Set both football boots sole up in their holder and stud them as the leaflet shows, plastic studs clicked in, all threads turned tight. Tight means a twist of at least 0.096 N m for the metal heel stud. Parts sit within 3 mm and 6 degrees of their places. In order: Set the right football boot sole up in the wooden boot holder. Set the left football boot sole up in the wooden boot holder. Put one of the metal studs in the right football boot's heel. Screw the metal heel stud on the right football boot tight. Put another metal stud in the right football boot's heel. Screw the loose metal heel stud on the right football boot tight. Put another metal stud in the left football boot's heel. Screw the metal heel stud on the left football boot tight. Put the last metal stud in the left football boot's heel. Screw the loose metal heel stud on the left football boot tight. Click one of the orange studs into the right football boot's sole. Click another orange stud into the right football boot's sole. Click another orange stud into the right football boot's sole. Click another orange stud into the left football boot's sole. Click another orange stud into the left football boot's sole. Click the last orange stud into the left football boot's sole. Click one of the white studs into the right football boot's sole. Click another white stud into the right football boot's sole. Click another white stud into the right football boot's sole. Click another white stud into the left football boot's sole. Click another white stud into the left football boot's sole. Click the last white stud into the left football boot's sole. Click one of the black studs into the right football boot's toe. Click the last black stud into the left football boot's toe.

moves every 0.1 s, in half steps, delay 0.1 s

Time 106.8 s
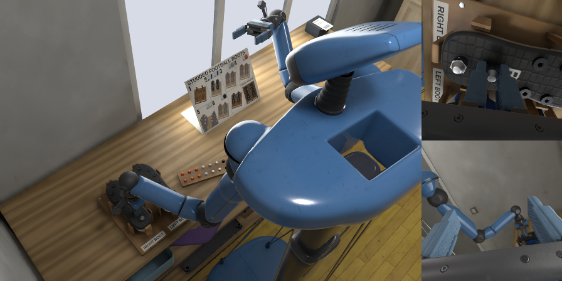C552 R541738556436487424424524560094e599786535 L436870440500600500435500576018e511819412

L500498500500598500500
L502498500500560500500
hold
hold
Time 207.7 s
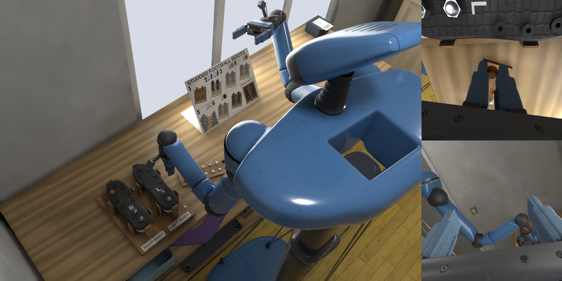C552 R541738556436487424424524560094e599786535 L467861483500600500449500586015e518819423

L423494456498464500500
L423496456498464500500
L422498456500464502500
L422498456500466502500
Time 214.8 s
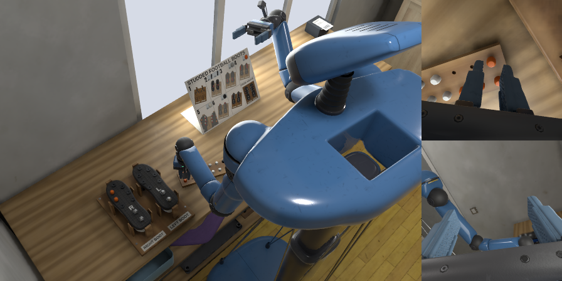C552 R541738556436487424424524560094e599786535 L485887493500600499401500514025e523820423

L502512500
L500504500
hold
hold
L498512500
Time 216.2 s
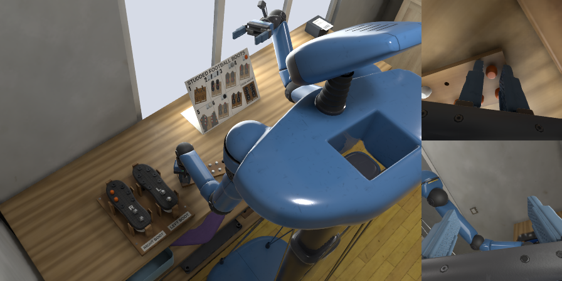C552 R541738556436487424424524560094e599786535 L485895494500600500401500514025e522819425

hold
hold
hold
L500498500
L500492500
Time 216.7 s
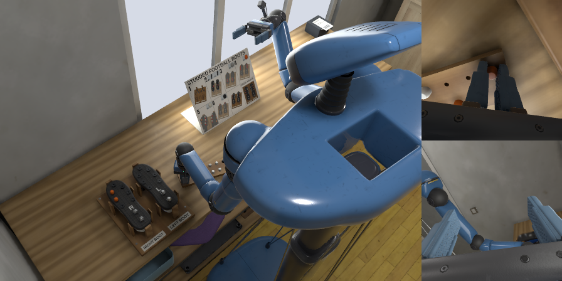C552 R541738556436487424424524560094e599786535 L485895494500600500401500514015e522820425

L500484500
L498472498
L497458495500498500500
L491444493498496500500
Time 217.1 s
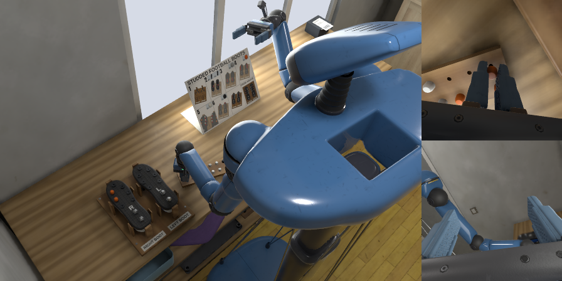C552 R541738556436487424424524560094e599786535 L484890494500600500401500514015e522820424

L484432487498492500500
L475422480500488500500
L468420473500486500500
L458426468498482500500
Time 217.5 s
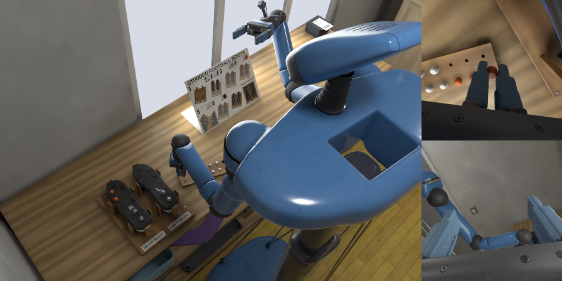C552 R541738556436487424424524560094e599786535 L480874490500600500400500507015e522820422

L451436462498478500500
L444452457500474500500
L436466452500470500500
L429480447498468500500
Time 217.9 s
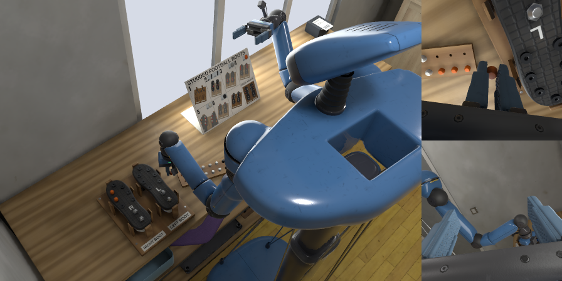C552 R541738556436487424424524560094e599786535 L468861482500600500401500488015e519820422

L426492443498466500500
L426498441500466500500
L424500440500466502500
L424498442500466502500
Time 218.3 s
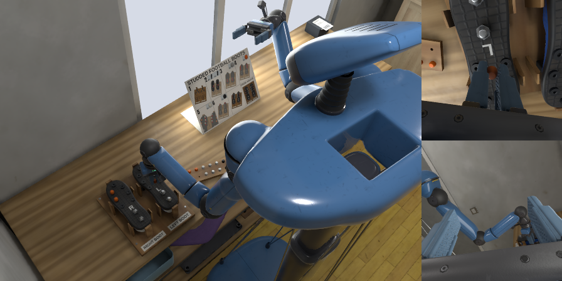C552 R541738556436487424424524560094e599786535 L452860469501600500407501463015e513819421

L424498442500464500500
L424498442498464500500
L426500443498466502500
L435506448500470502500
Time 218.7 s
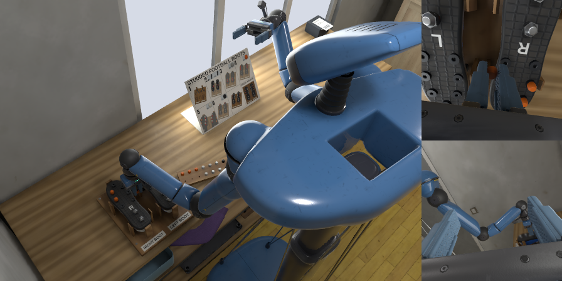C552 R541738556436487424424524560094e599786535 L434859456501600500421501439015e505817420

L444514455500474502500
L458520468500480502500
L471524478500488500500
L485522490500494500500
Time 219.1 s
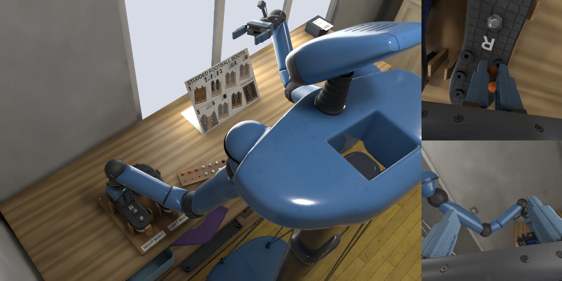C552 R541738556436487424424524560094e599786535 L423863447501600500433500426015e497814419

L496518497
L500512500
hold
hold
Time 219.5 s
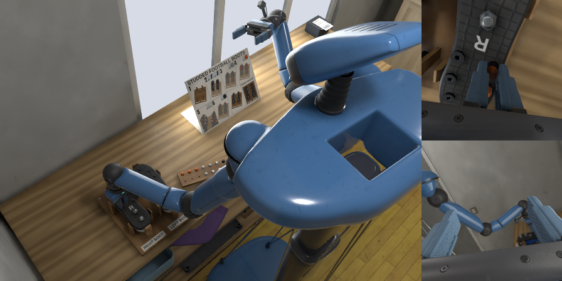C552 R541738556436487424424524560094e599786535 L422867446501600500434500425015e496814418

L498506500
L496516497
L498518500
L502514502502500498500
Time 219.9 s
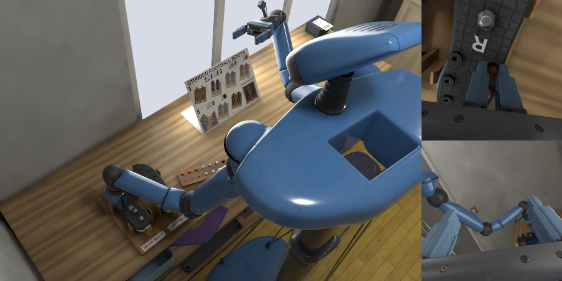C552 R541738556436487424424524560094e599786535 L421869446501600500434500425015e496813418

L504516503505500497500
L504520503
L506518503503500496500
L506516503501500496500
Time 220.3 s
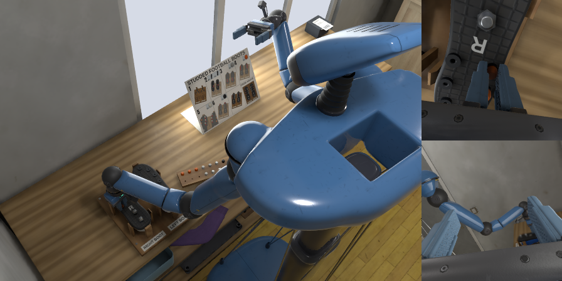C552 R541738556436487424424524560094e599786535 L421870446501600502434502425015e495813418

L506510503498500498500
L504502503498500500500
L504494503498500502500
L502490502
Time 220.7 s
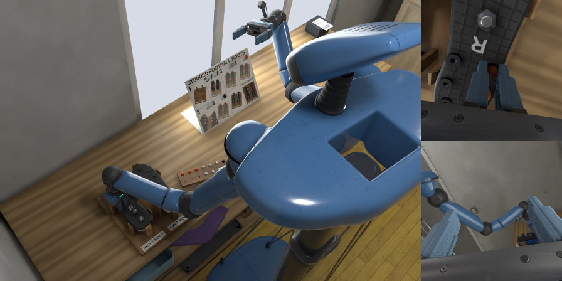C552 R541738556436487424424524560094e599786535 L421870446501600501434501425015e495813418

L500492500498500502500
hold
hold
hold
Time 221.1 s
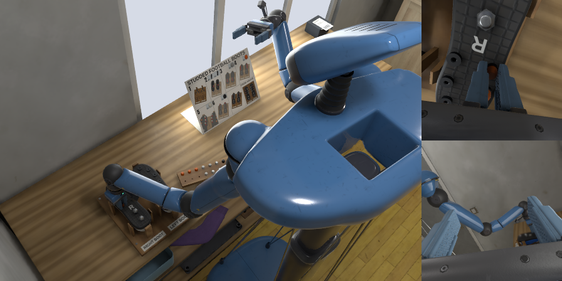C552 R541738557436487424424524560094e599786535 L421869446500600499434500425015e496814419

hold
hold
L502500500
L504502501500498500510
hold
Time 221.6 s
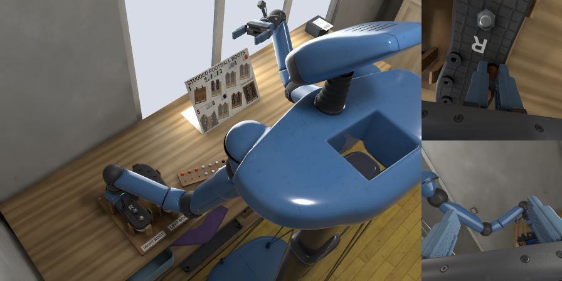C552 R541738556436487424424524560094e599786535 L421869446500600499434500425015e496814418

hold
hold
hold
L500494500
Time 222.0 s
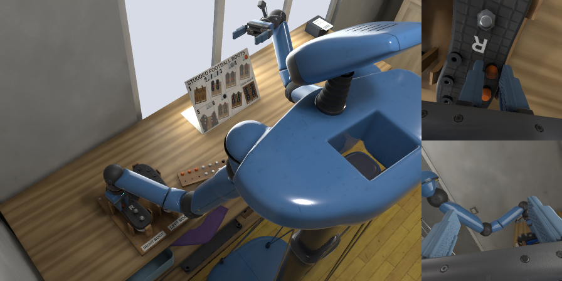C552 R541738556436487424424524560094e599786535 L421869446500600499435500424025e496814418

L500484500
L504474503
L511468508500502500500
L525468520500506500500
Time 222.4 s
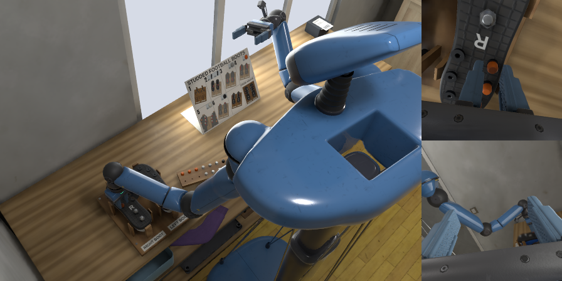C552 R541738556436487424424524560094e599786535 L422865447500600500435500424025e496814418

L540470532500510498500
L556480545500514498500
L569492557500518500500
L578498564500520500500
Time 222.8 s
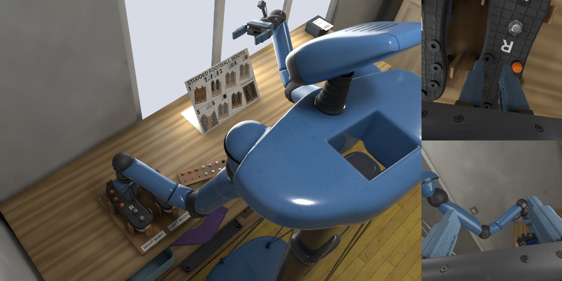C552 R541738556436487424424524560094e599786535 L432859455500600500428500430025e501815420

L581500566500520500500
L583500569500520498500
L583502569500520498500
L583504569500520500500
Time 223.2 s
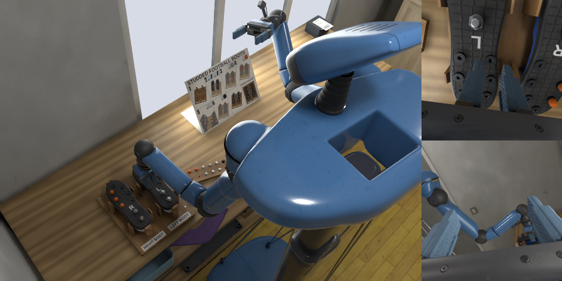C552 R541738556436487424424524560094e599786535 L450859470500600499418500442025e510818422

L581504568502520500500
L579512566502520498500
L578520564500520498500
L574532561500518498500
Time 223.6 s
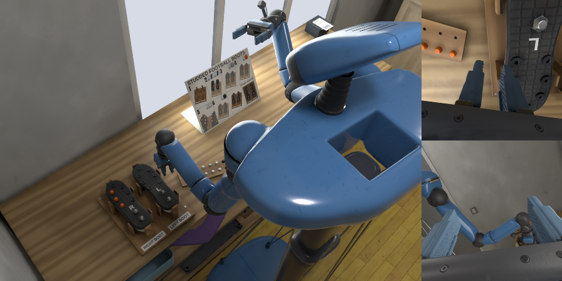C552 R541738556436487424424524560094e599786535 L468862485500600499410499456025e517819424

L572542561502518498500
L570552559502518500500
L567558556500516500500
L563560554500514498500
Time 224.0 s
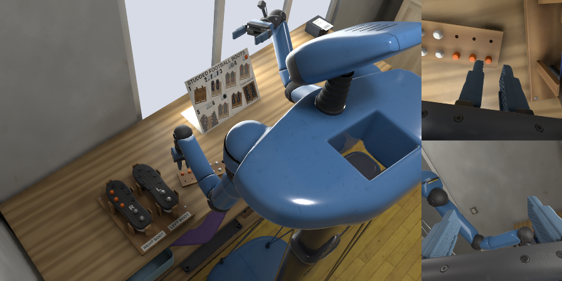C552 R541738556436487424424524560094e599786535 L485872498500600499405499469025e521819427

L556560549502514498500
L545554539502512500500
L532546527502508500500
L518536515
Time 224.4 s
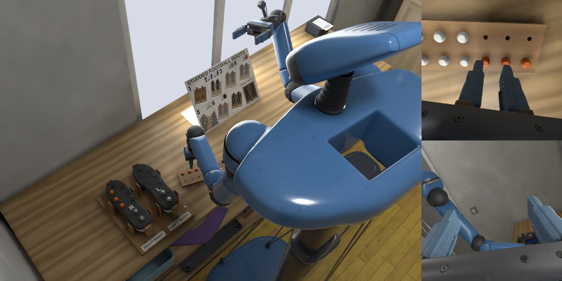C552 R541738556436487424424524560094e599786535 L496884508500600499402499478025e523817433

L507524507502502498500
L502510502
L500502500500500500500
hold
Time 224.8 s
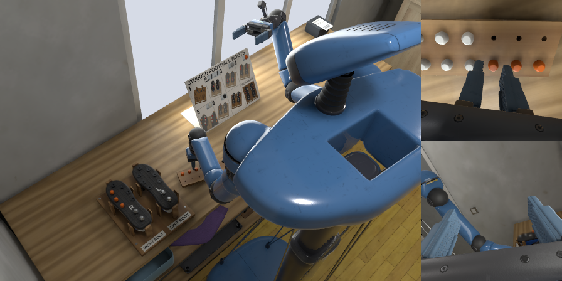C552 R541738556436487424424524560094e599786535 L498889510500600500402500479025e523817435

hold
L498512500
L496524499
L496526499
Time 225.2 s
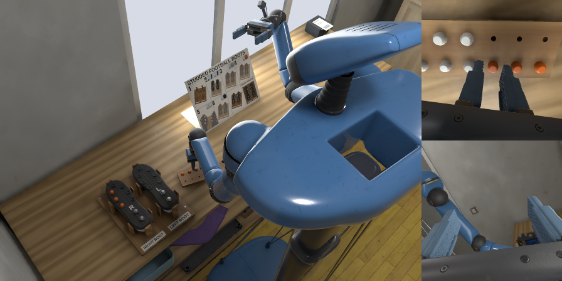C552 R541738556436487424424524560094e599786535 L498891510500600499402500479025e523817435

L498522500
L500512500
hold
hold
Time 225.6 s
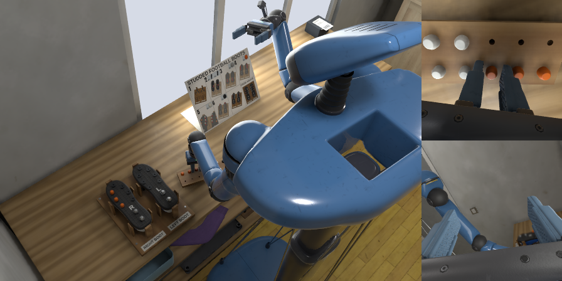C552 R541738556436487424424524560094e599786535 L497895510500600500402500479025e522816436

L500500500500500500475
L500500500
hold
hold
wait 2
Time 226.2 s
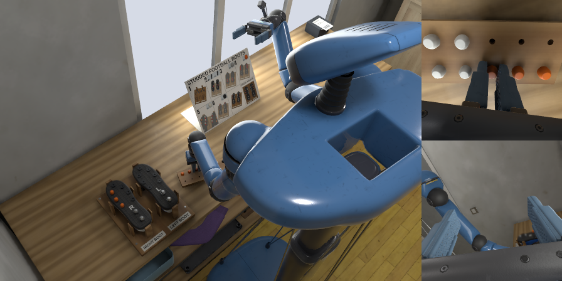C552 R541738556436487424424524560094e599786535 L497895510500600500402500479015e522816437

L500498498
L500492500
L500484500
L496472499
L490462497500498500500
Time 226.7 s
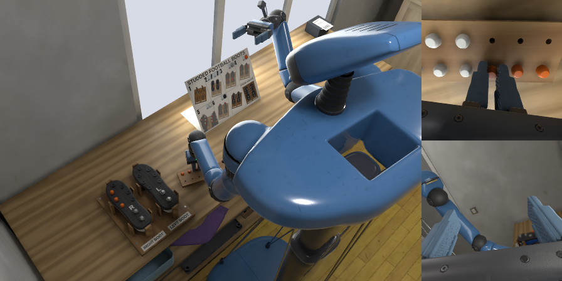C552 R541738556436487424424524560094e599786535 L497893510500600500402500479015e522816436

L479452493500494500500
L466446487500490500500
L448444482500484500500
L434444478498480500500
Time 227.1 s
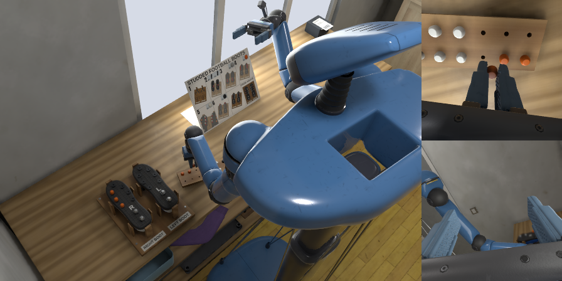C552 R541738556436487424424524560094e599786535 L492883508500600500403500475015e521817434

L425444477498476500500
L421444474500476500500
L419446474500476500500
L417450474500474502500
